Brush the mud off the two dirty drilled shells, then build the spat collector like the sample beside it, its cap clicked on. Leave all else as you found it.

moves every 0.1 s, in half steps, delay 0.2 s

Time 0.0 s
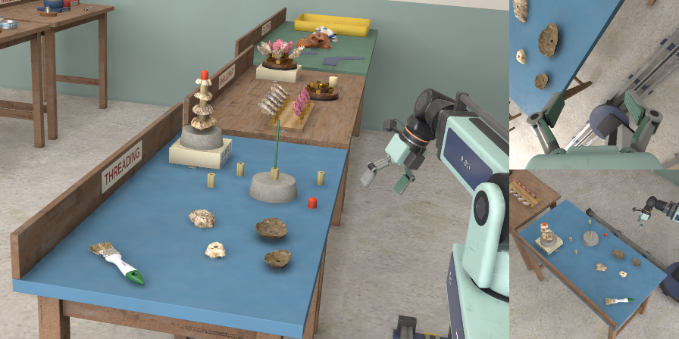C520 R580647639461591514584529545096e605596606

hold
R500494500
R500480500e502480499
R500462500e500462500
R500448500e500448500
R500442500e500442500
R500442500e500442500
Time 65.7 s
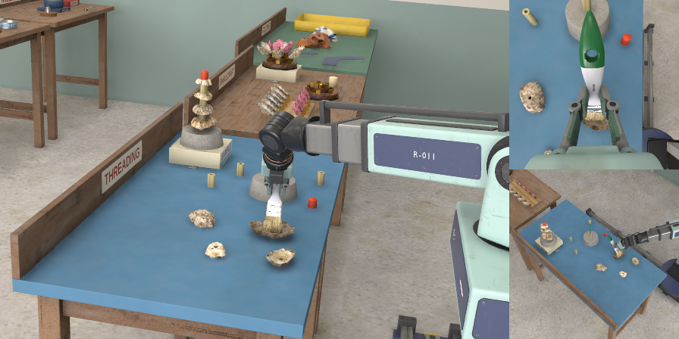C520 R521658658505580559600500491019e535608607

hold
hold
hold
hold
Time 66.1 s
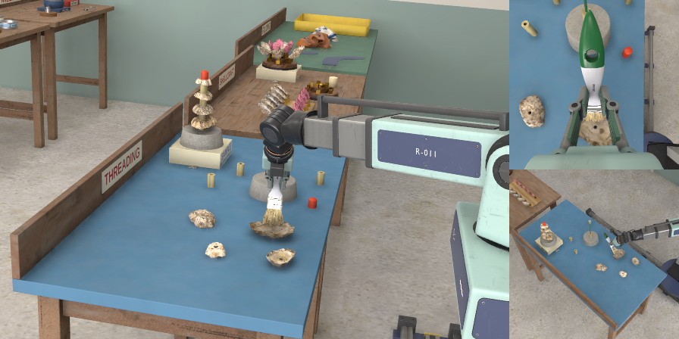C520 R522657667505581559600500491019e535607615

hold
R499504477502500501500
R496506453
R495504434
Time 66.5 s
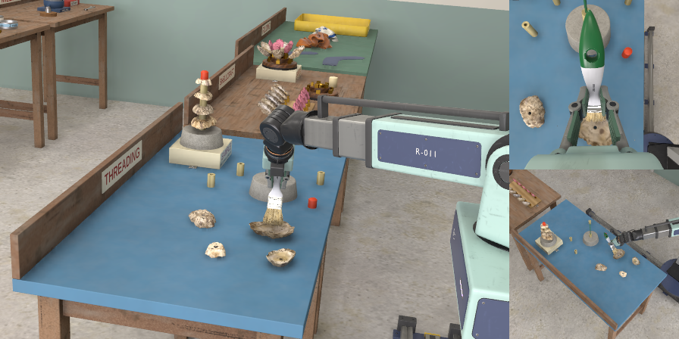C520 R522657667505581559600500491019e535607615

R495500436
R499502477
R502506521
R505502558
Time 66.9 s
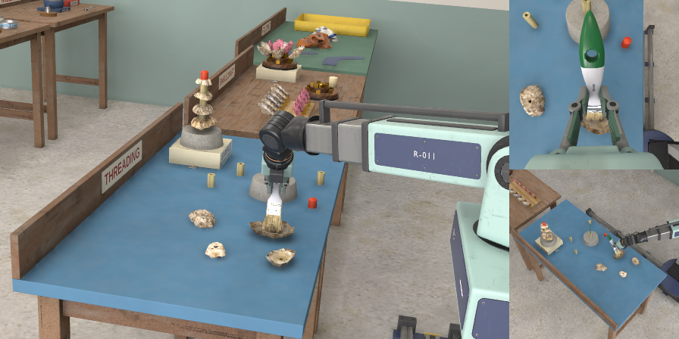C520 R521657658505580560600501491019e535608606

R505494564
R503494526
R496500478
R495502442
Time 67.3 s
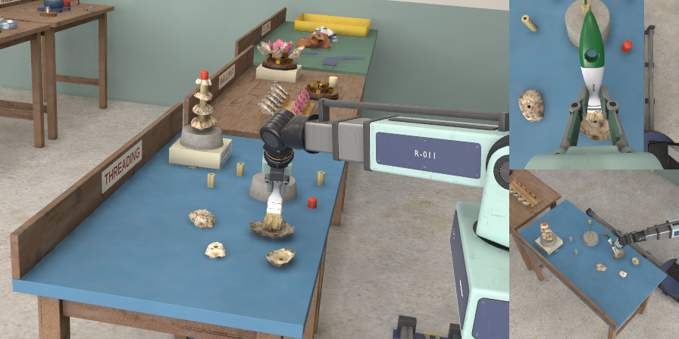C520 R522657664505580559600501491019e535608612

R495500436
R499502475
R502506521
R505502558
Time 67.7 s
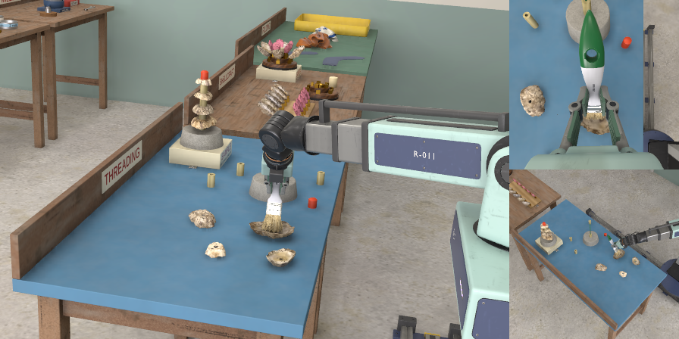C520 R521657658505580560600501491019e535608606

R505494564
R503494526
R499500477
R495502442
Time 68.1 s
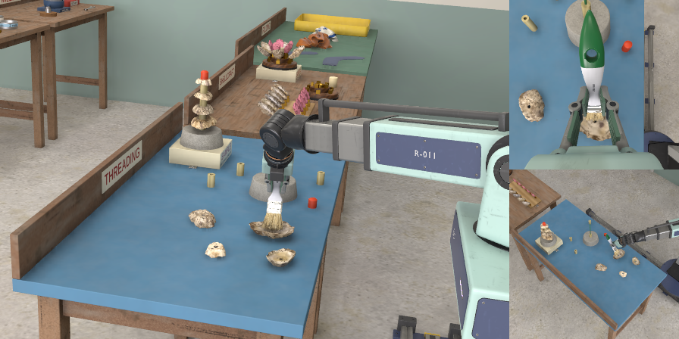C520 R522658664505580559600501491019e535608612

R494500438
R499502477
R502506521
R506502556
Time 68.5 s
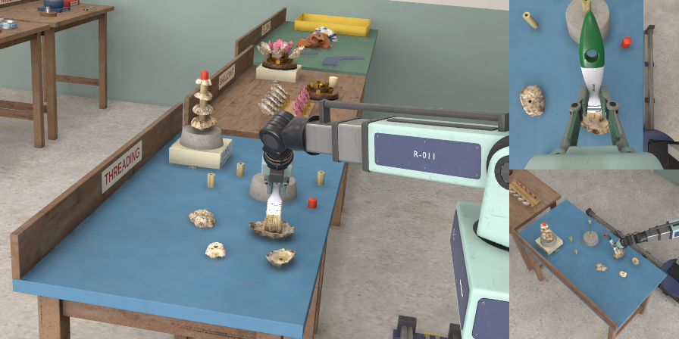C520 R521657658505580560600501491019e535608606

R504494564
R501494525
R498500479
R495502440
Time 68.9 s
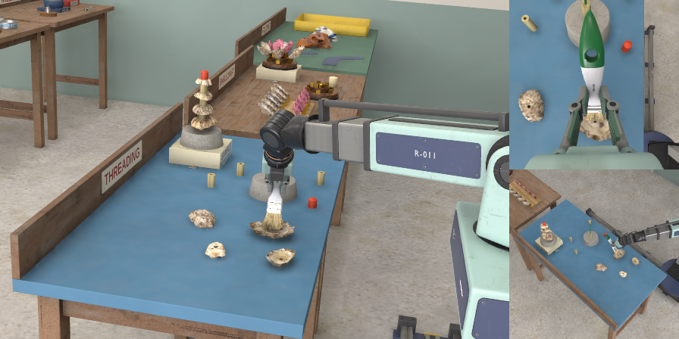C520 R522658664505580559600501491019e535608612

R496500436
R499502475
R502506521
R503502557
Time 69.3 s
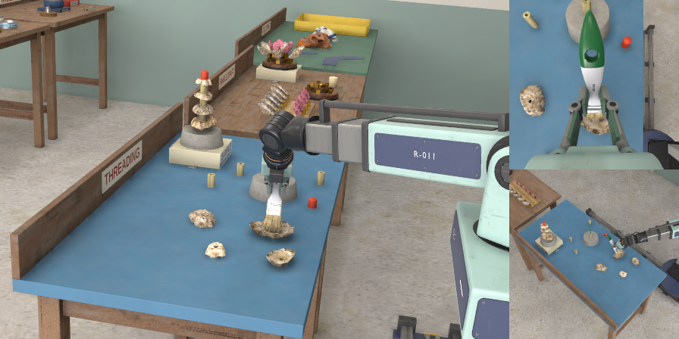C520 R521657658505580560600501491019e535608606

R504494564
R503494526
R498500479
R495502442
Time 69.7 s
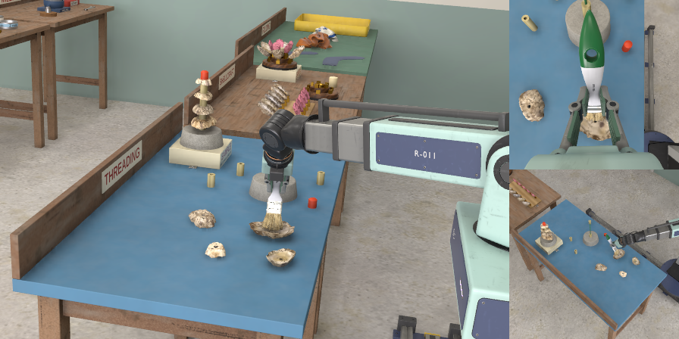C520 R521658664505580559600501491019e535608612

R494500438
R499502475
R502504521
R505502558
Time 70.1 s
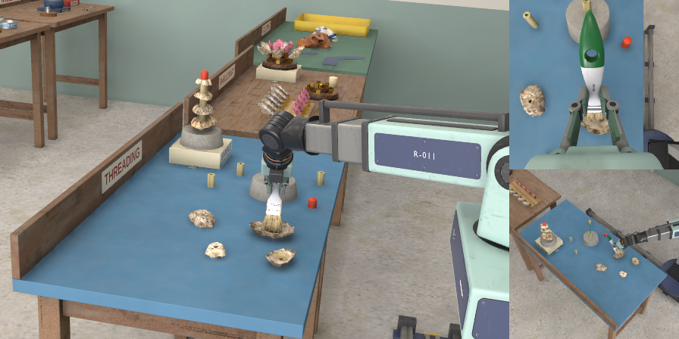C520 R521657658505580560600501491019e535608606

R505494564
R503494526
R499500477
R495502440
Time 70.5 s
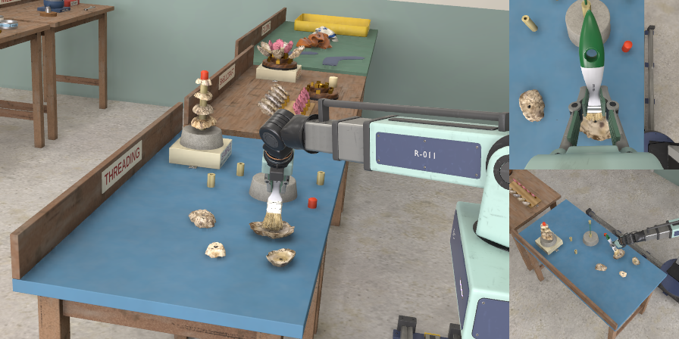C520 R522657665505580559600501491019e535607613

R495500436
R499502477
R502506521
R505502558
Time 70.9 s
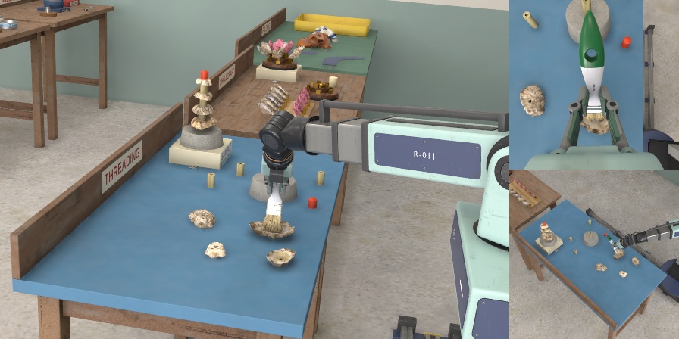C520 R521657658505580560600501491019e535608606

R504494568
R504490549
hold
hold
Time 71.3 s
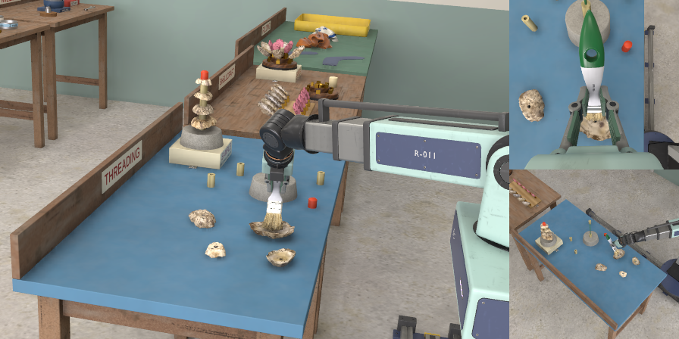C520 R522657664505580559600501491019e535608612

R502500501
hold
hold
hold
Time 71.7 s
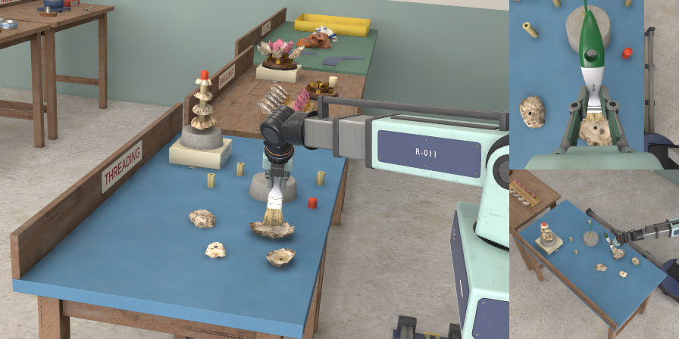C520 R522657667505580560600501491019e535607615

hold
R483470480498512506500
R462444459496526513500
R434440436495544524500
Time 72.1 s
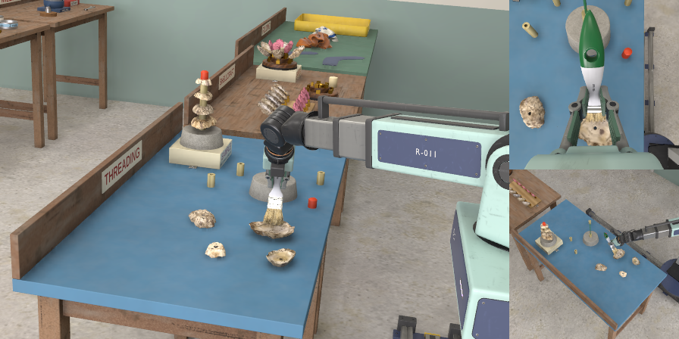C520 R522657667505580560600501491019e535607615

R415458424493558531500
R404474418489566536500
R398480415488570538500
R398480415488570538500
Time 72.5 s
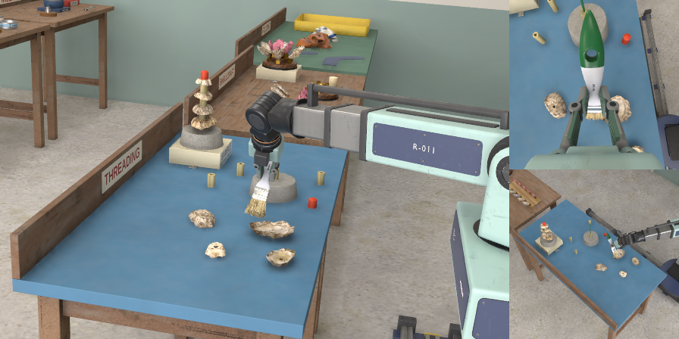C520 R512648658508583556594512469019e526599609

R398482415488570540500
R398486415488572540500
R398492415488572540500
R398510415488572540500
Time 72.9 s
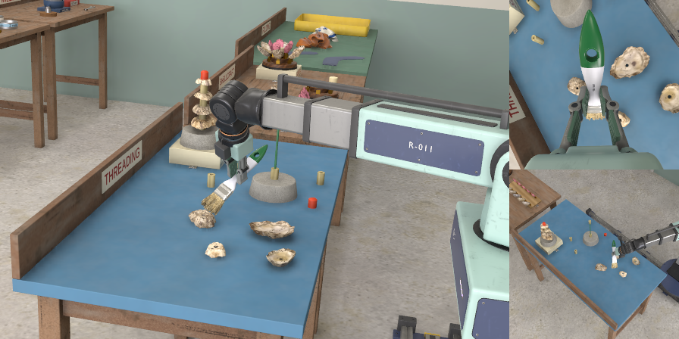C520 R494645643510588546568528432019e509593602

R400526417488574540500
R405546421488574540500
R408558424488572540500
R410566426490570541500
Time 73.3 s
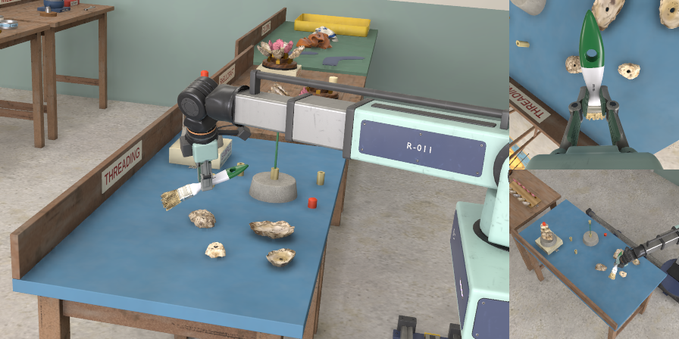C520 R476645628506593536524534409019e495592594

R410564426490570541500
R410566426488572540500
R410564426488570540500
R410566426488570540500
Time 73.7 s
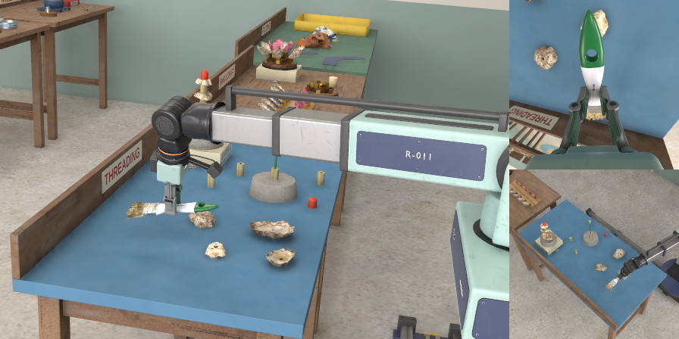C520 R460656614497595530475528407019e484600586

R413564429490568539500
R428560440490558533500
R447556455492542525500
R470554474495524515500
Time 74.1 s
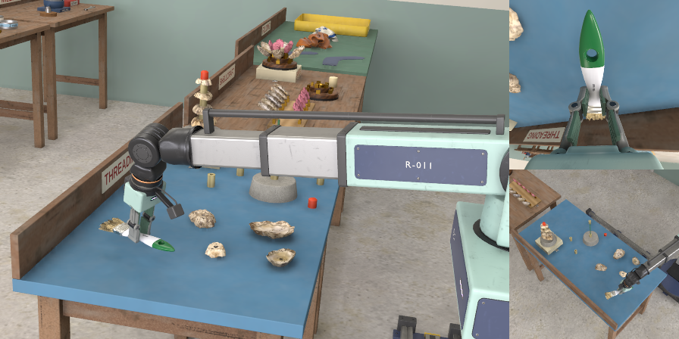C520 R444668601486595527434511426019e475610577

R485550487498512508500
R495536496
hold
hold
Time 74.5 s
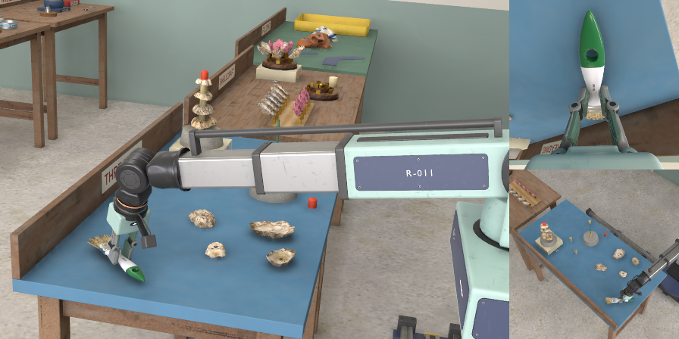C520 R437678595481594527420501440019e471619572

hold
R500502500500500500531
hold
hold
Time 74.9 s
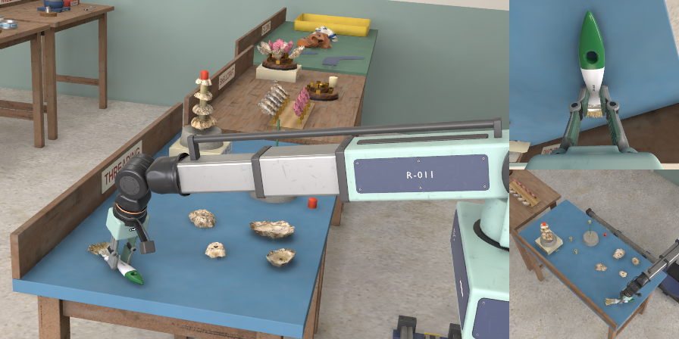C520 R437680595480594527419500441019e471621572

hold
R500502500
hold
hold
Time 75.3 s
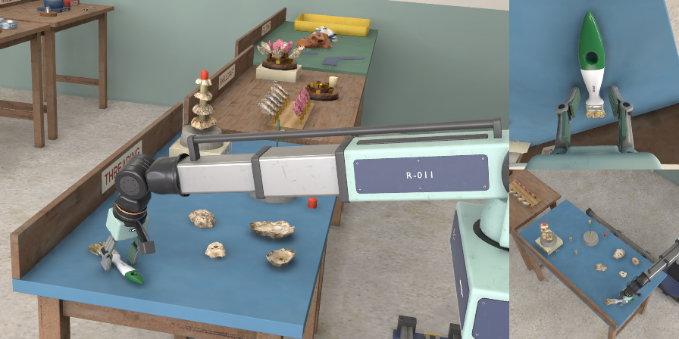C520 R437680595480594527419500441050e471621572

hold
hold
hold
hold
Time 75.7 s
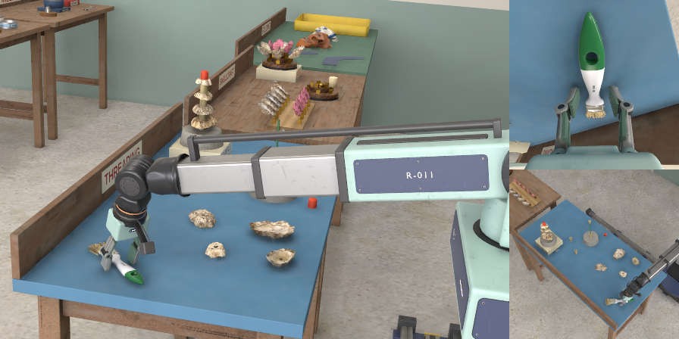C520 R437680595480594527419500441050e471621572

R521466500500496500540
R545440503501492502540
R577440521501484502540
R595466544503478505539
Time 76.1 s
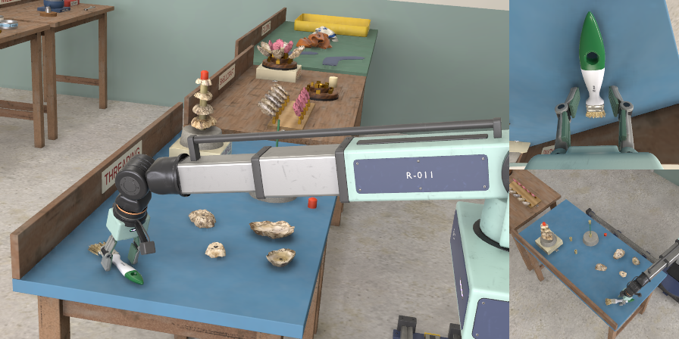C520 R437679595480594527420500440050e472620572

R603490561503474505500
R605498566503474505500
R606498564503474505500
R606500564503474503500
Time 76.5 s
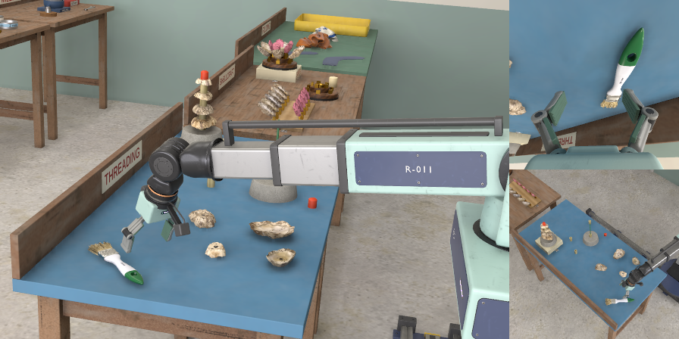C520 R455671603474593525429499430096e494613580

R608500564505472504500
R607500566505472504500
R607498566505474506500
R605498566503474505500
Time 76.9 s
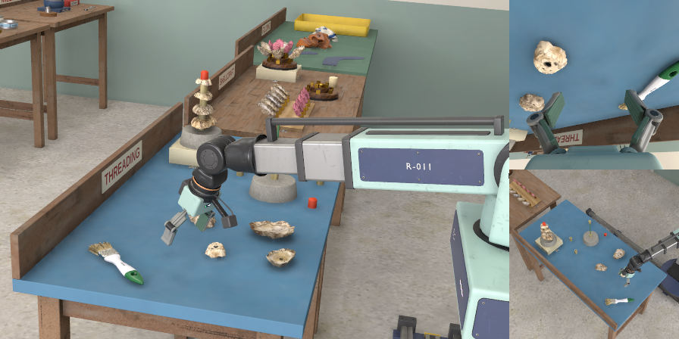C520 R471671613468592522440499420096e510613587

R606500564503474505500
R606500564503472503500
R606500564503472503500
R606500564503472503500
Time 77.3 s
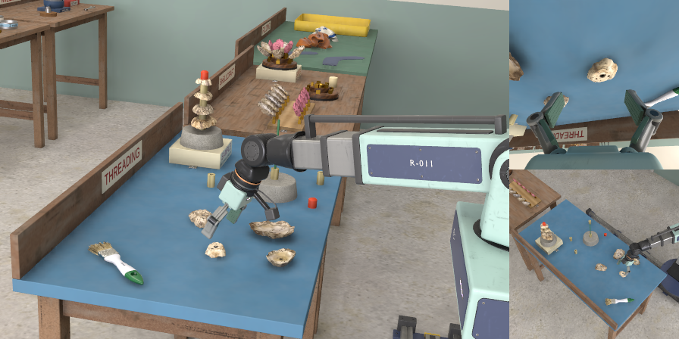C520 R490671624462591518454498411096e530614598

R605500566505474504500
R602500563505476504500
R588498554503478503500
R571498542501482502500
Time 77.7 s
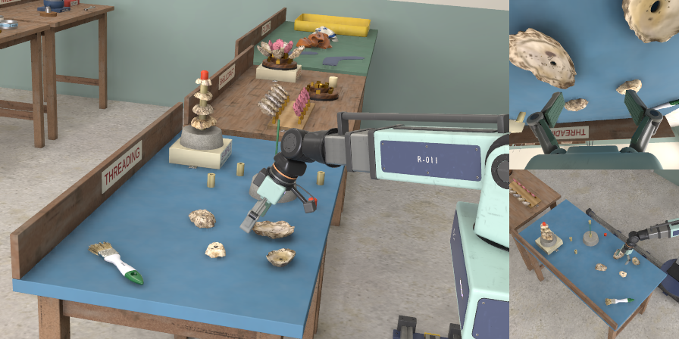C520 R509671636457589513469499405096e549614609

R542500525502488501500
R519500512
hold
hold
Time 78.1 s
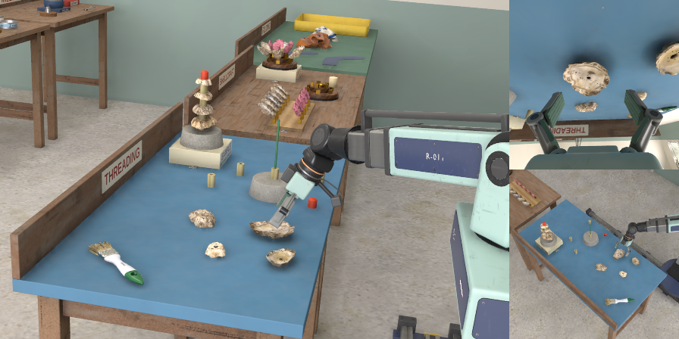C520 R523671644454588509481500402096e561615618

R500500500
hold
R500500500499498502500
R499502504501486504500
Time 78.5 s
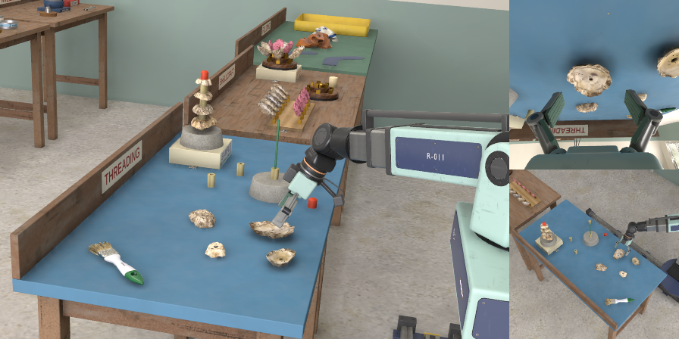C520 R523670644454588509481500402096e561614618

R498506508500474506500
R496510511501466511500
R496514511500468515500
R498524508501478523500
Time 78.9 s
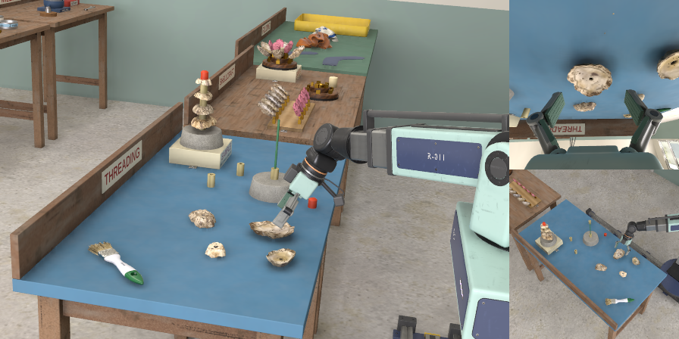C520 R523671645452587506488500401096e562615620

R497536503499488531500
R498542499499496537500
R498540499500500535500
R500526500499502525500
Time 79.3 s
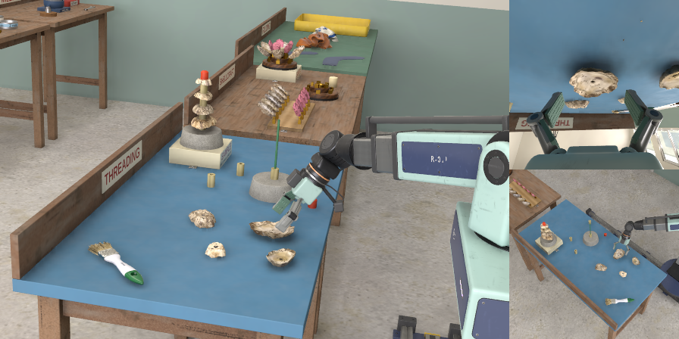C520 R522675646441580498504500400096e567622626

hold
hold
hold
hold
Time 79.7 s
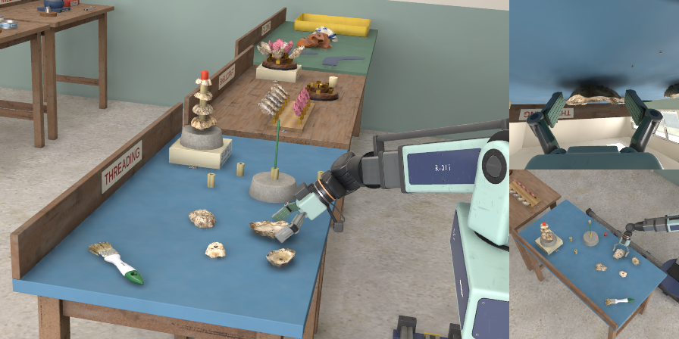C520 R522680646428569498503500400096e572632626

hold
R500500500500500500468
hold
hold
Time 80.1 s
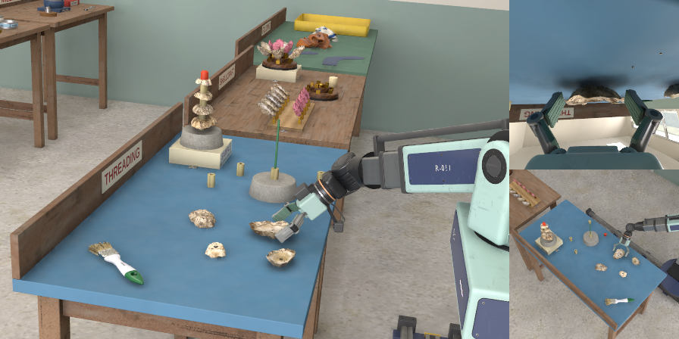C520 R522680646428569498503500400096e572632626

hold
hold
hold
hold
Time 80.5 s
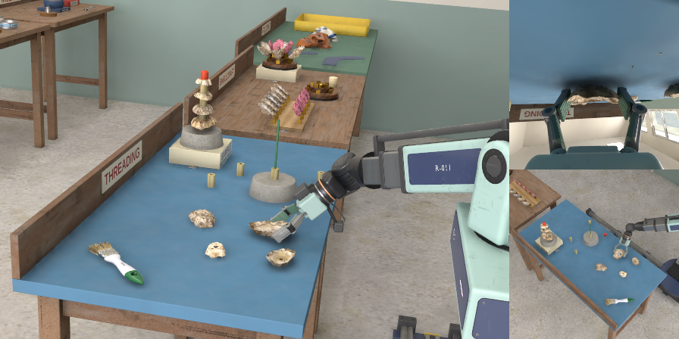C520 R522680646428569498503500400074e572632626

hold
R498470499
R498438499
R500414500
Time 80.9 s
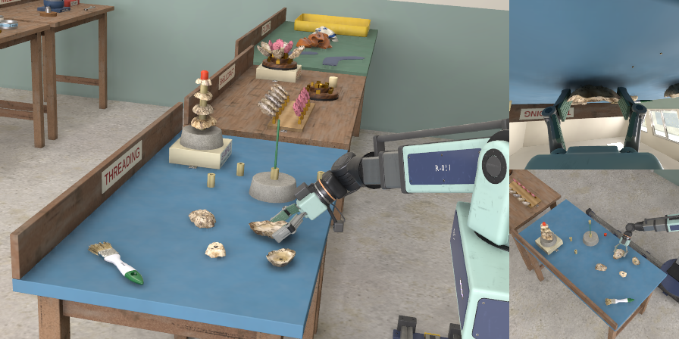C520 R522680646428569498503500400074e572632626

R502414501496504501500
R500440500469530499500
R500470500440558498500
R500492500417580498500
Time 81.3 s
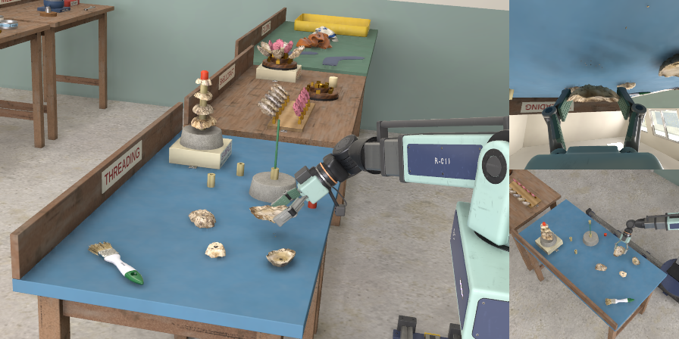C520 R522668646428570498503499400074e572621626

R500500500411588498500
R500500500409588497500
R500500500409588497500
R500500500407588497500
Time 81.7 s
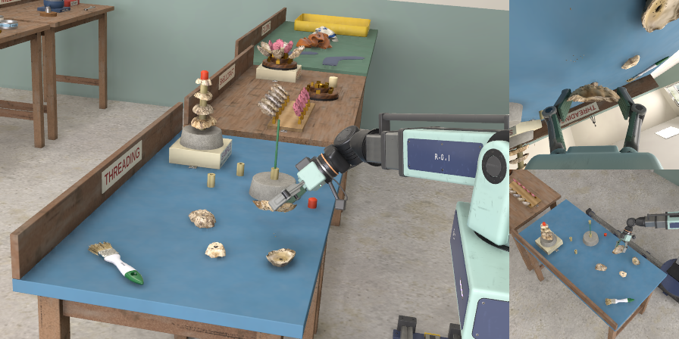C520 R522664646428569498458454422074e572618625

R500500500407590497500
R500500500407590497500
R500500500409590497500
R500500500409588497500
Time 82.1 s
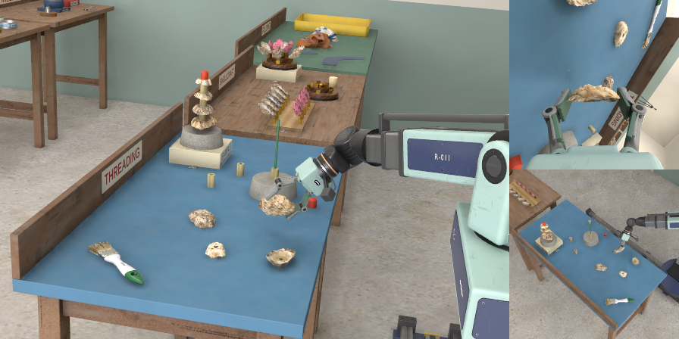C520 R522664646428570497432429479074e572618626

R500500500408588499500
R500500500406590499500
R500500500407590497500
R500498500407590497500
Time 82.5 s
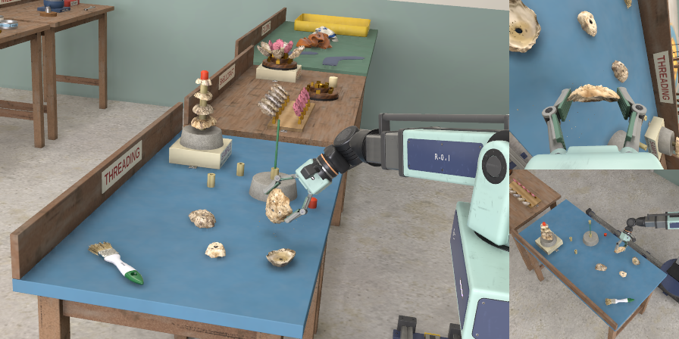C520 R522664646428569498441440554074e572618625

R498500499412584500500
R489504501437560514500
R480510502468532530500
R474512503490514541500
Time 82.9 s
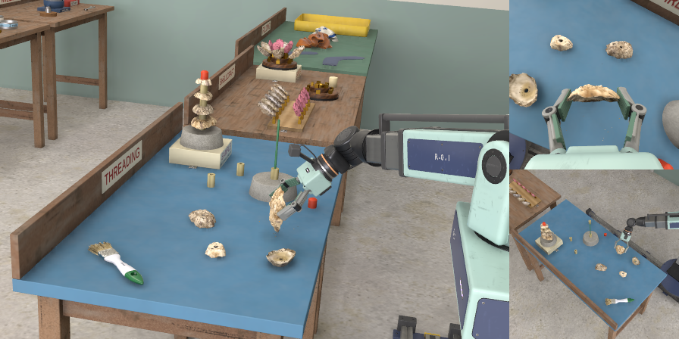C520 R522664646428569498484486598074e573618625

R472514502499508546500
R470514501501508546500
R472514502501508544500
R485520502501506532500
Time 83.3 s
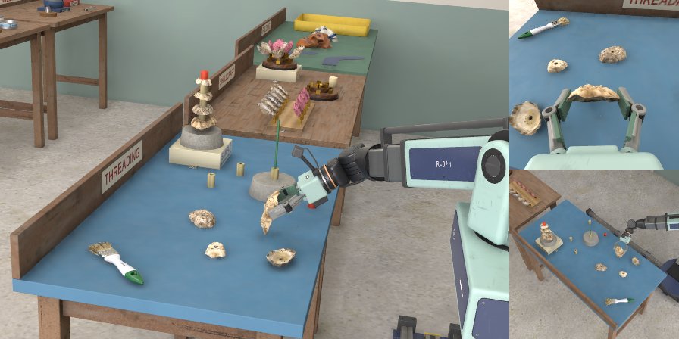C520 R518666647415552500500499600074e575628625

R499526502500504515500
R515530500499502496500
R523536499498502480500
R523544499500500466500
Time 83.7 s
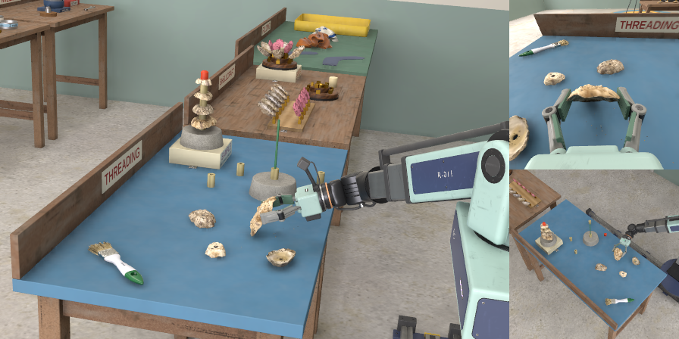C520 R515669647405532504504500600074e577640623

R523544501500500458500
R521542500499500454500
R518538501499502456500
R512526502499502468500
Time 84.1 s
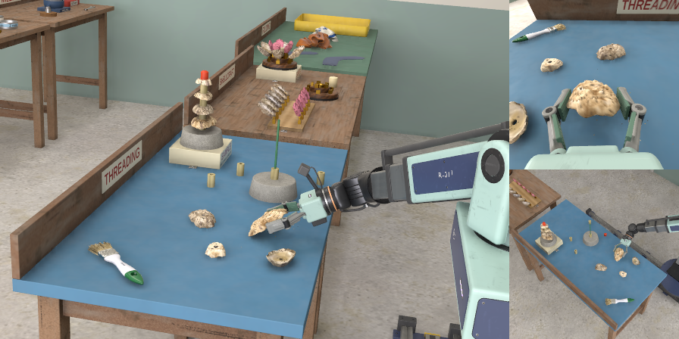C520 R519675647412546504504500600073e577638623

hold
R502504501500500494500
hold
hold
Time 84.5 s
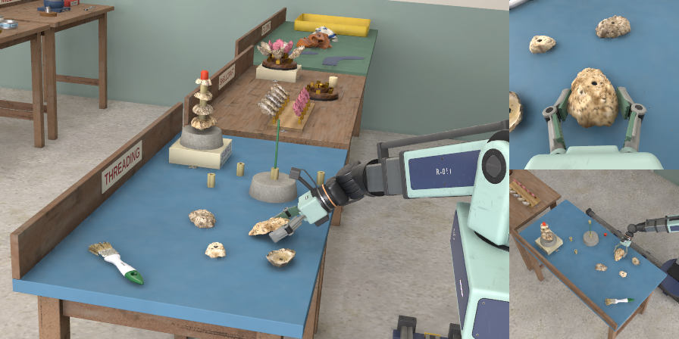C520 R522680647423563504505499600073e574634623

R500502500499500498523
hold
hold
hold
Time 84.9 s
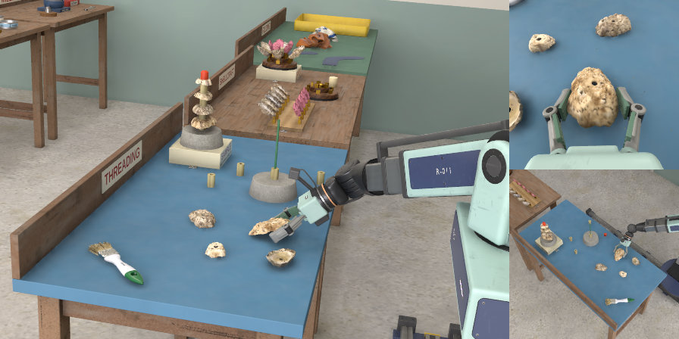C520 R522680647423564504504499600073e574634623

hold
hold
hold
hold
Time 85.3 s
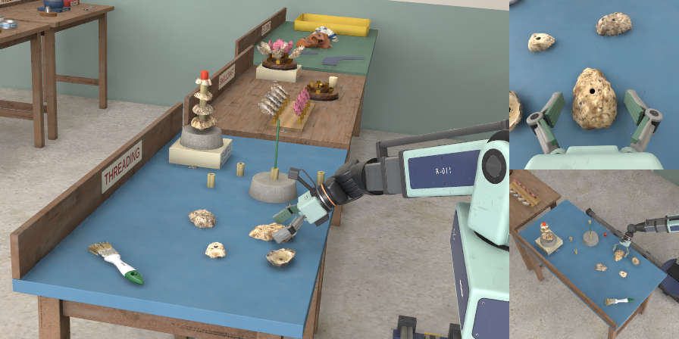C520 R522680647424564504505500600096e574634623

R485502500500490500500
R475504499500480500500
R477504499500480500500
hold
R498500499
hold
